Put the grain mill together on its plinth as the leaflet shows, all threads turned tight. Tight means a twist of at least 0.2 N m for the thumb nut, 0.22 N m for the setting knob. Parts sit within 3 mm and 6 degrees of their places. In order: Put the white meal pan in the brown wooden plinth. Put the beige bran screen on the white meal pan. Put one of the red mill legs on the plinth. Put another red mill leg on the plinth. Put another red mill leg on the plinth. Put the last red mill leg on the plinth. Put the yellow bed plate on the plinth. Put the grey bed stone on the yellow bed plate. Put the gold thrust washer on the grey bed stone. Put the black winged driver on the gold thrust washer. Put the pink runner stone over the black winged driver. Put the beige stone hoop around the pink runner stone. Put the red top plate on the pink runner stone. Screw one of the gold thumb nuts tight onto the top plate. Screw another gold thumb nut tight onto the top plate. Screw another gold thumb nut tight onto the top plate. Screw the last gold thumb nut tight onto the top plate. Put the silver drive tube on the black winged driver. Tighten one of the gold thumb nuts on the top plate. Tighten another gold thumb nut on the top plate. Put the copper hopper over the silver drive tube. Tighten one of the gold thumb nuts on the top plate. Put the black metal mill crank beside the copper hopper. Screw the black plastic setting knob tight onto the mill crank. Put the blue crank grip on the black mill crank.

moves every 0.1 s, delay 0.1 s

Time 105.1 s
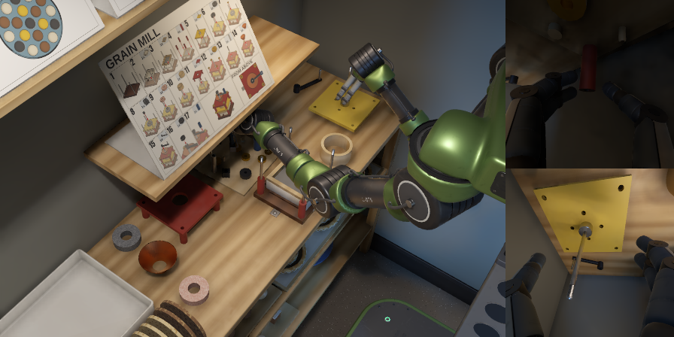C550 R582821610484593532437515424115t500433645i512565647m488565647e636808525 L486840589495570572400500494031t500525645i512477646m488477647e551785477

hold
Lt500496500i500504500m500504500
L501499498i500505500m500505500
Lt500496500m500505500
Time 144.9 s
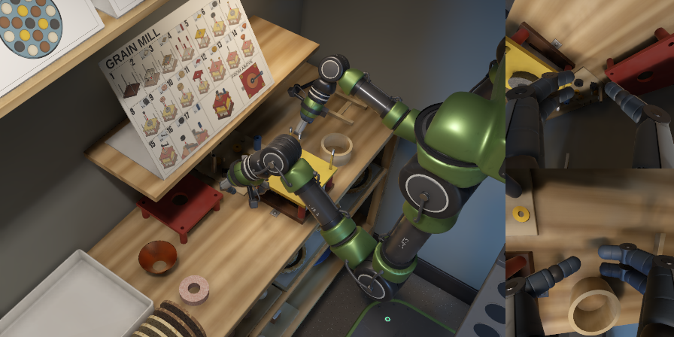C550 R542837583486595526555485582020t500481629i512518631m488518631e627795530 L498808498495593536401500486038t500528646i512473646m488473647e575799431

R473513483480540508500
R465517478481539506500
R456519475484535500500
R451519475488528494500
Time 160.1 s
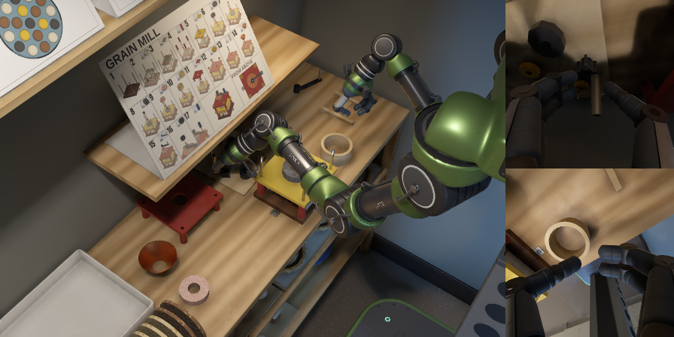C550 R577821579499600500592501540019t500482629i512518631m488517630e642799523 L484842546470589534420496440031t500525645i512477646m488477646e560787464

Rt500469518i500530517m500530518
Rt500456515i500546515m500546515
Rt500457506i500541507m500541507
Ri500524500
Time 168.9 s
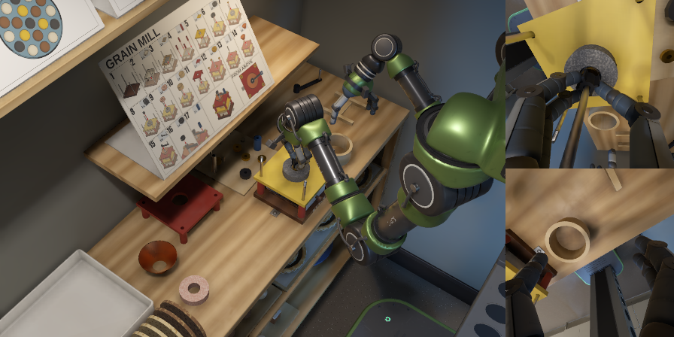C550 R577821579499600500592501540110t500436646i512563647m488563647e642799523 L534822535517598496447513584014t500516644i512481647m488489645e570794451

Lt500507501m500489501
Lt500502501m500497501
hold
Lt500499500
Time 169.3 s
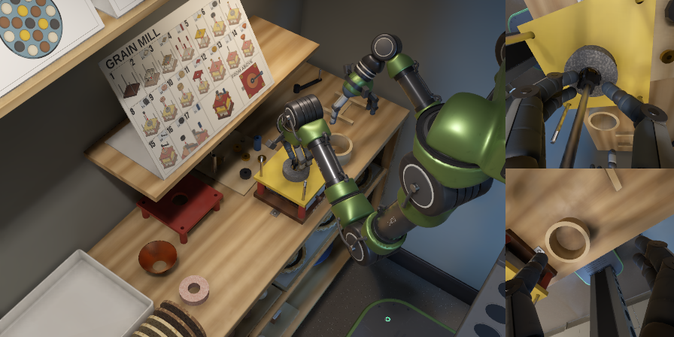C550 R577821579499600500592501540110t500436646i512563647m488563647e642799523 L534822535517598496447513584030t500524646i512478647m488477647e570794451

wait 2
L501489499
L500475498498499499500
L493465490500492499500
L485462478502485499500t500504500i500496500m500496500
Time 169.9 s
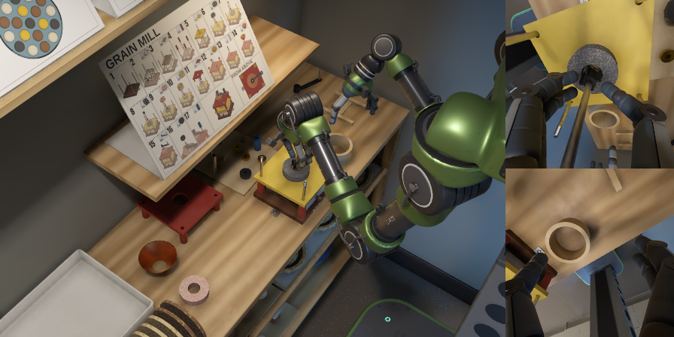C550 R576821580499600500592501540110t500436646i512563647m488563647e642799523 L534818535518598495446514583029t500523645i512478647m488477647e570794451

L475470462504479500500t500513500i500488500m500488500
L467478451505477500500t500520500i500480500m500480500
L460487445505478501500t500525500i500475500m500475500
L457496444505480501500t500520500i500479500m500479500
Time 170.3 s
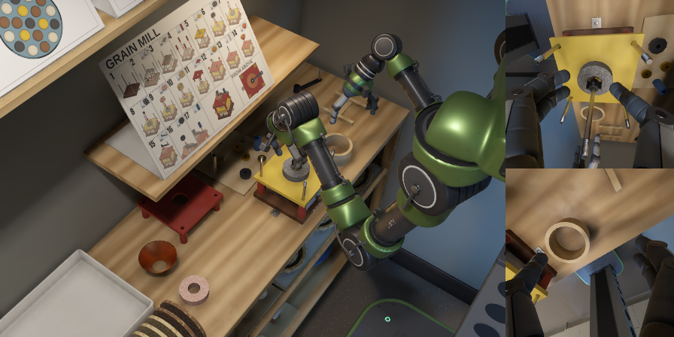C550 R577821579499600500592501540110t500436646i512563647m488563647e642799523 L523808521518598506426510567066t500542646i512460647m488459647e569796445

L456504445504481501500m500487499
L456509446504482500500
L457513446504481500500
L457516446504480500500
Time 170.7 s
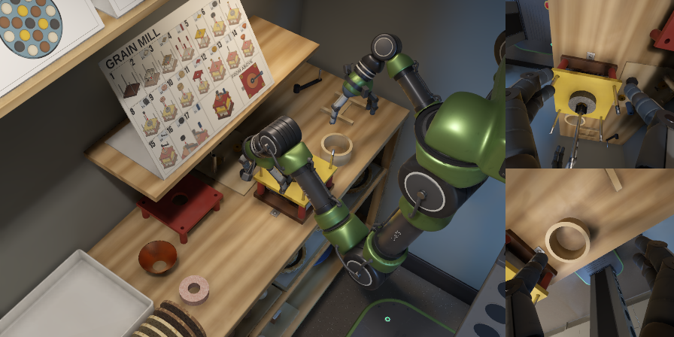C550 R577821579499600500592501540110t500436646i512563647m488563647e642799523 L510810505516598514415507552090t500554646i512447647m488447647e570797438

L458518446504480501500
L459520446504479501500
L459521447504479501500
L459523447504478501500
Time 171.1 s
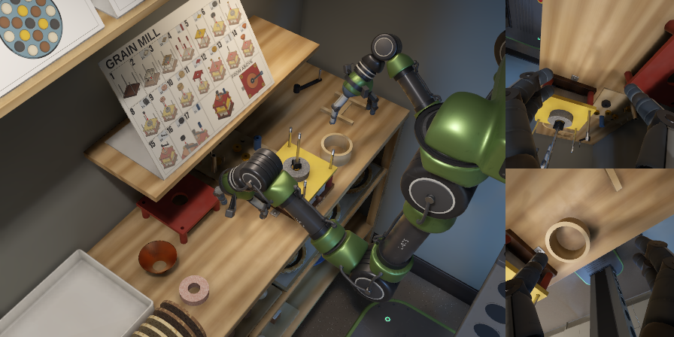C550 R577821579499600500592501540110t500436646i512563647m488563647e642799523 L496816487512597522405505531090t500554646i512447647m488447646e572799431

L459524448504478502500
L460525448504478502500
L461526448503478502500
L462528449503478502500
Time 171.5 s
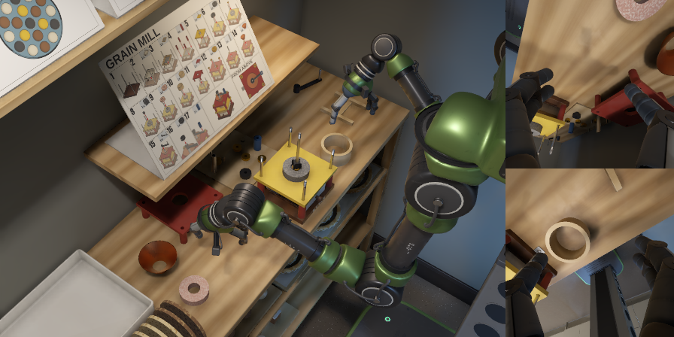C550 R577821579499600500592501540110t500436646i512563647m488563647e642799523 L481824470505595529400503506090t500554646i512447647m488447646e574799427

L464531452503480503500
L467533457503482503500
L475532467502486502500
L483528477501490502500
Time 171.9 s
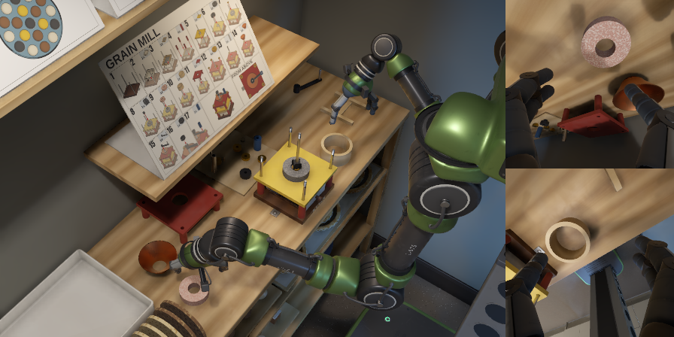C550 R577821579499600500592501540110t500436646i512563647m488563647e642799523 L468836453495594533402501481090t500554646i512447647m488447646e572799425

L492518488
L497509495
hold
hold
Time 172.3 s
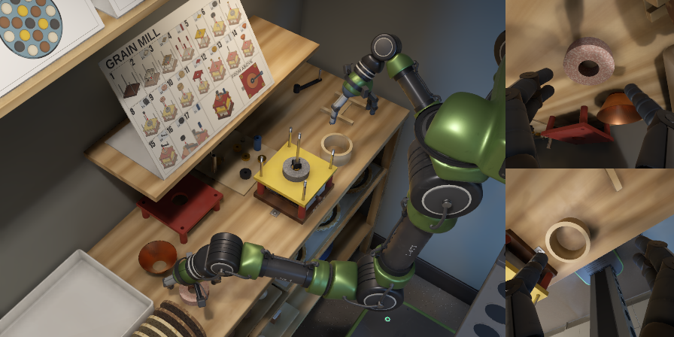C550 R577821579499600500592501540110t500436646i512563647m488563647e642799523 L466841450492594533403500477090t500554646i512447647m488447646e572799425

hold
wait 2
L501506500
L501514500
L502520499
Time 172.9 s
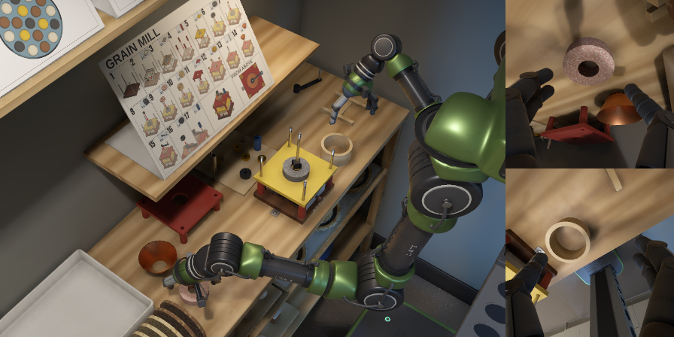C550 R577821579499600500592501540110t500436646i512563647m488563647e642799523 L466842450492594533403500477090t500554646i512447647m488447646e572799425

L501521499
L501519499
L501517500
L501511500
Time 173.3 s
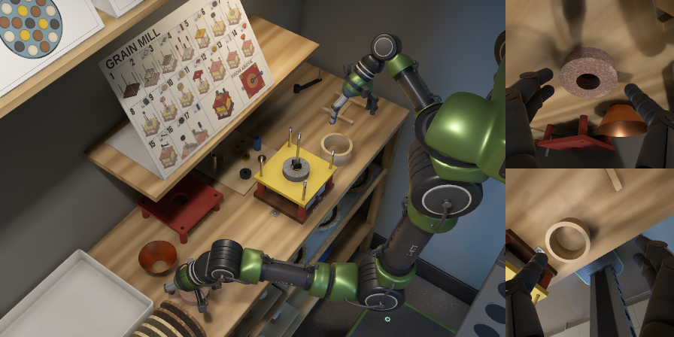C550 R577821579499600500592501540110t500436646i512563647m488563647e642799523 L466848450492594533403500477090t500554646i512447647m488447646e573799425

hold
hold
Lt500496500i500503500m500505500
Lt500495500i500504500m500506500
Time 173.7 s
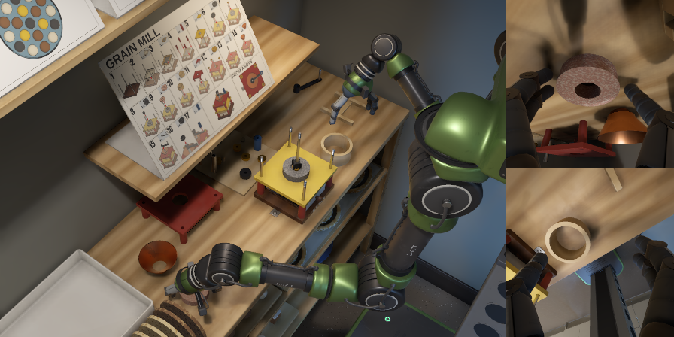C550 R577821579499600500592501540110t500436646i512563647m488563647e642799523 L466851450492594533403500477090t500554646i512447647m488447646e573799425

hold
Lt500495500i500504500m500506500
Lt500495500i500504500m500506500
Lt500495500i500504500m500505500
Lt500495500i500505500m500505500
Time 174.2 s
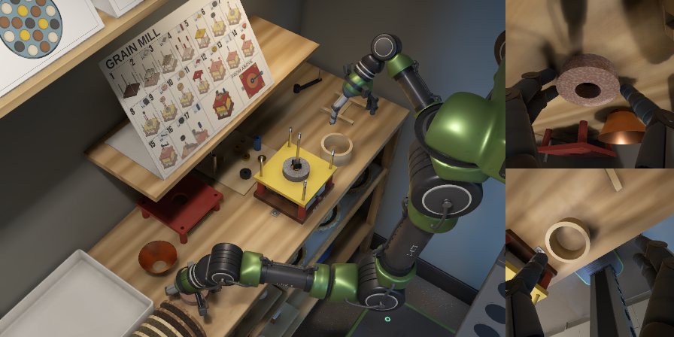C550 R577821579499600500592501540110t500436646i512563647m488563647e642799523 L466851450492594533403500477078t500547646i512450647m488455646e573799425

Lt500495500i500505500m500501500
Lt500495500i500505500
Lt500501500i500505500
Lt500501500i500505500
Lt500496500i500503500m500503500
Lt500485498i500510499m500511499
Lt500476495i500517498m500518498
Lt500474495i500520498m500520498
Lt500474494i500522497m500522497
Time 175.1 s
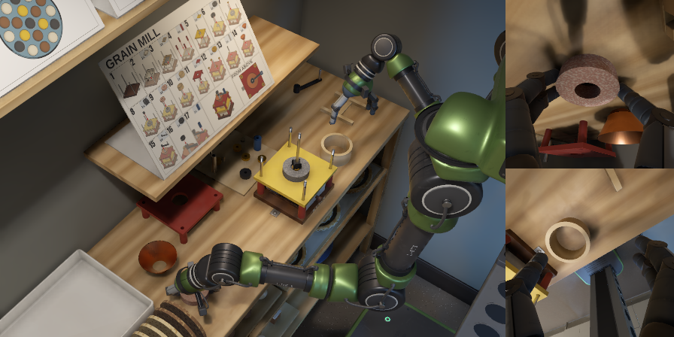C550 R577821579499600500592501540110t500436646i512563647m488563647e642799523 L466851450492594533403500477067t500541645i512456646m488456646e573799425

hold
L501496499
L501493500t500475495
L503487502
L506481506500501500500
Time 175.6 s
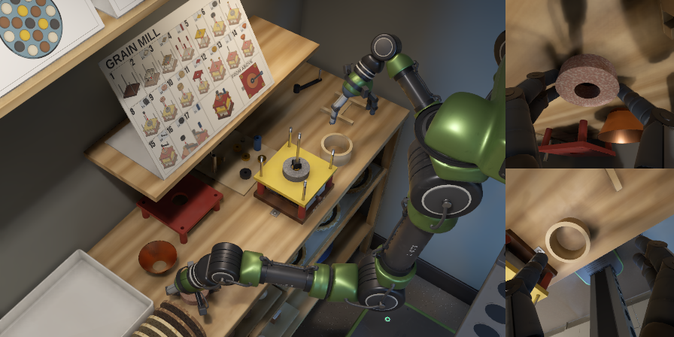C550 R576821579499600500592501540110t500436646i512563647m488563647e642799523 L466850450492594533403500477067t500540645i512456646m488456646e573799425

L512472514500502500500
L519463522500503500500
L526457530500504500500
L532455537500505500500
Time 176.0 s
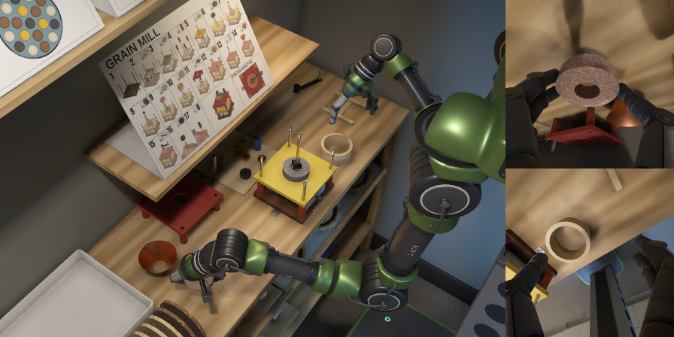C550 R576821579499600500592501540110t500436646i512563647m488563647e642799523 L470841455493594533402500479067t500540645i512456646m488456646e575799425

L535455541501505500500
L536456543501505500500
L537458543501505499500
L537459544500506499500
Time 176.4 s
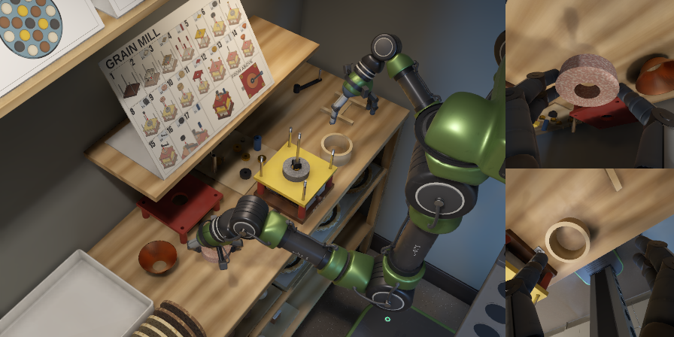C550 R577821579499600500592501540110t500436646i512563647m488563647e642799523 L481826469494594534401499484067t500540645i512456646m488456646e579799425

L538460545500506499500
L538460545500506500500
L538460545501506500500
L539461545501506500500
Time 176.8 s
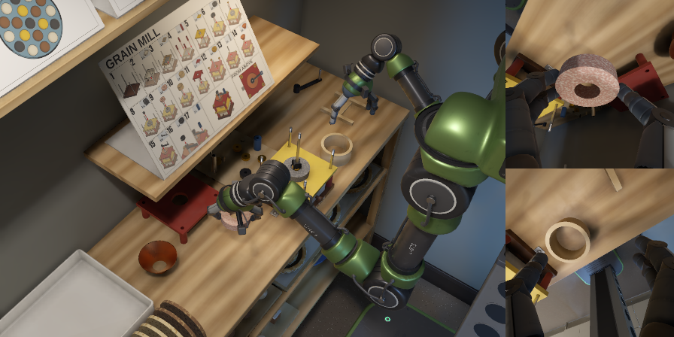C550 R577821579499600500592501540110t500436646i512563647m488563647e642799523 L493813484497594533400500491067t500540645i512456646m488456646e579799426

L539461545501506499500
L539462546501506499500
L539462546500506499500
L539463546500506499500
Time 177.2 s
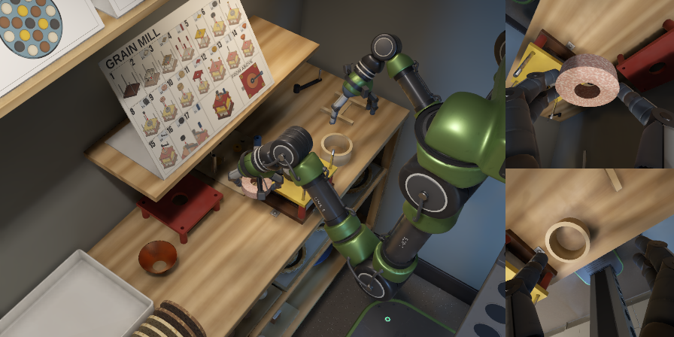C550 R577821579499600500592501540110t500436646i512563647m488563647e642799523 L506800500499594534400500498067t500540645i512456646m488456646e575799432

L540464547500506499500
L540466547501506499500
L541470549501506500500
L541476549501506500500
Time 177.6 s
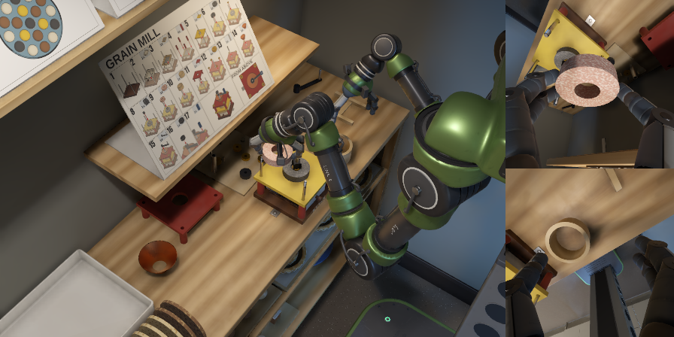C550 R577821579499600500592501540110t500436646i512563647m488563647e642799523 L521788518502594534400500505067t500540645i512456646m488456646e570796446

L539490546500506500500
L534504539500505500500
L523518526
L511525512
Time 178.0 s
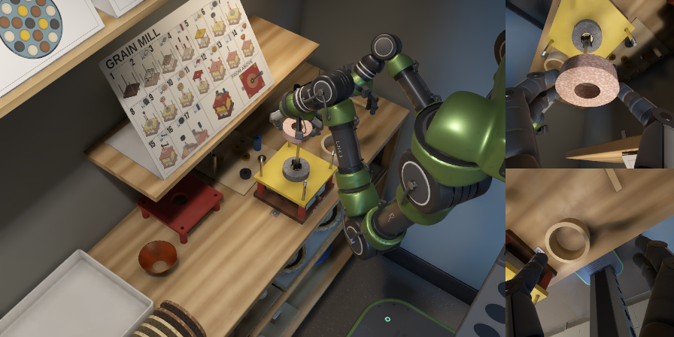C550 R577821580499600500592501540110t500436646i512563647m488563647e642799523 L532786531503594533401500511067t500540645i512456646m488456646e571794453

L504528502
L501528499
L500528498
L500528499
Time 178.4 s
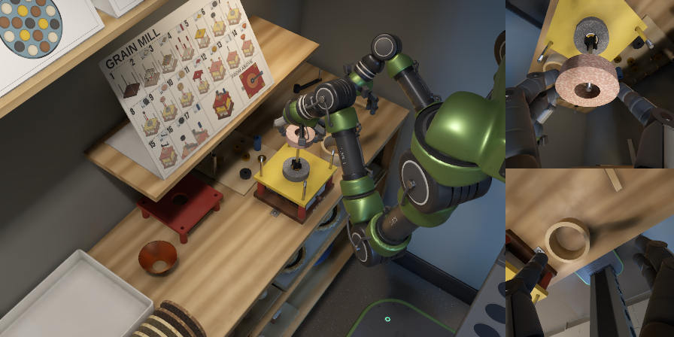C550 R577821579499600500592501540110t500436646i512563647m488563647e642799523 L533796533504594534401500511067t500540645i512456646m488456646e574795450

L500528498
L501527499
L501527498
L501527499
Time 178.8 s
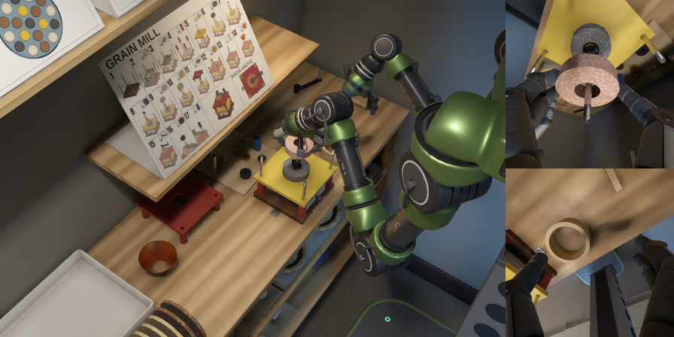C550 R577821580499600500592501540110t500436646i512563647m488563647e642799523 L533806533504594534401500511067t500540645i512456646m488456646e576797444

L500526498
L500524499
L500516498
hold
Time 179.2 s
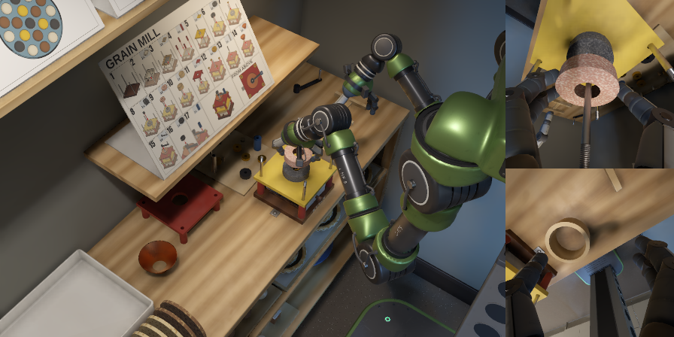C550 R577821579499600500592501540110t500436646i512563647m488563647e642799523 L533815533504594534401500511067t500540645i512456646m488456646e578798440

hold
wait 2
L500500500
L500502500
L500504500
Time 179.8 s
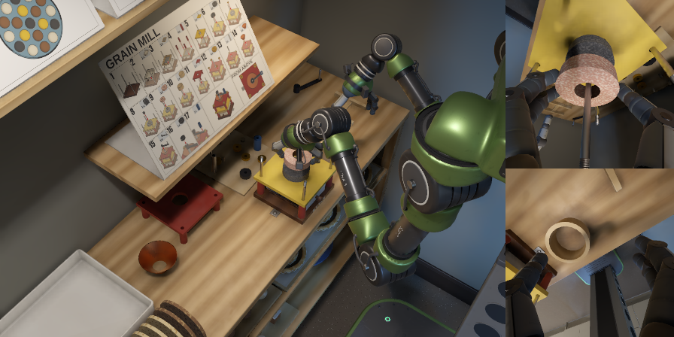C550 R577821579499600500592501540110t500436646i512563647m488563647e642799523 L533816533504594534401500511067t500540645i512456646m488456646e578798439

L500505499
L500506498
L500506498
L500506499
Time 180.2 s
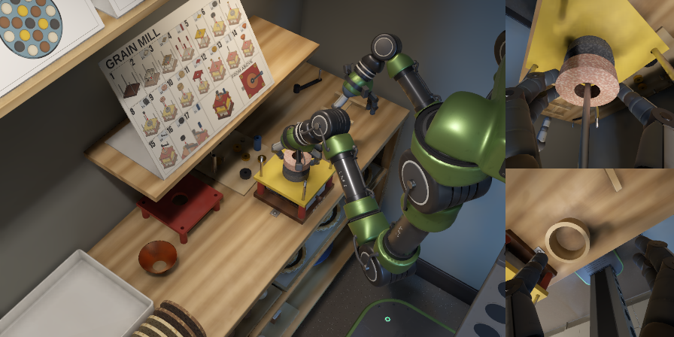C550 R577821579499600500592501540110t500436646i512563647m488563647e642799523 L533818534504594534401500511067t500540645i512456646m488456646e578798439

L501506499
L501507499
L501507499
L500506499
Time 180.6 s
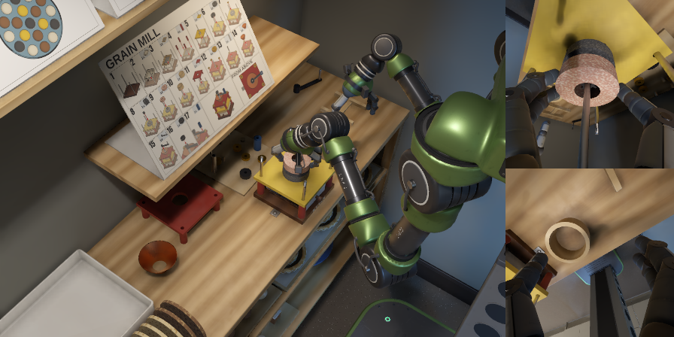C550 R577821579499600500592501540110t500436646i512563647m488563647e642799523 L533821534504594534401500511067t500540645i512456646m488456646e579798438

L500506499
L500505498
L501503498
hold
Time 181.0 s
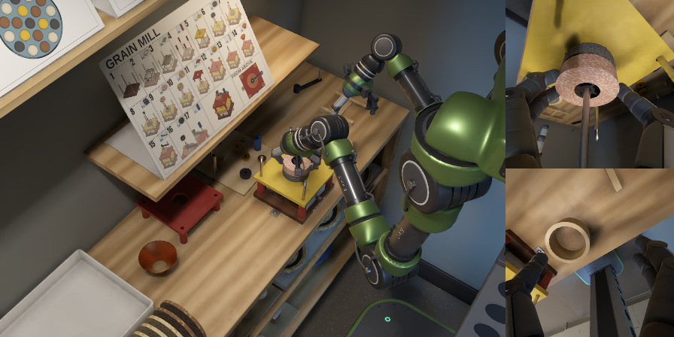C550 R577821579499600500592501540110t500436646i512563647m488563647e642799523 L533823534504594534401500511067t500540645i512456646m488456646e579798437

L501500499
hold
hold
R493507493493500496500 L500501499t500484498i500514499m500515499
R484515487486500493500 Lt500496500i500503500m500504500
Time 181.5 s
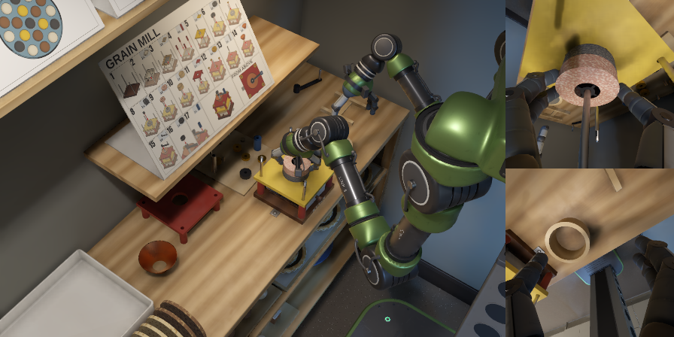C550 R577821579499600500592501540110t500436646i512563647m488563647e642799523 L533823534504594534401500511067t500540645i512456646m488457646e579798437

R477523482479500490500 Lt500501500i500499500m500499500
R475527480478500490500 Lt500502500i500498500m500497500
R479526483481500492500 Lt500503500i500497500m500497500
R486522487487500494500 L501498499t500506500i500495500m500495500
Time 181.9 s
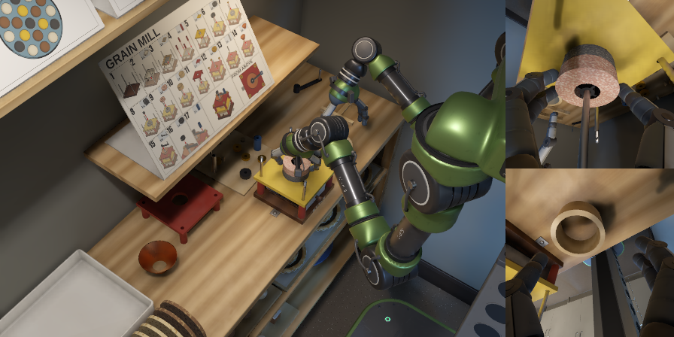C550 R569830573511596475592500540110t500436646i512563647m488563647e634796530 L533824534504594534401500511072t500543645i512454646m488454646e579799437

R493514493 L502487498502500502500t500508500i500493500m500494500
R498506496 L502474496504500505500t500505500i500497500m500498500
L500464488504497505500t500510500i500491500m500492500
L496459480503494504500i500494500m500494500
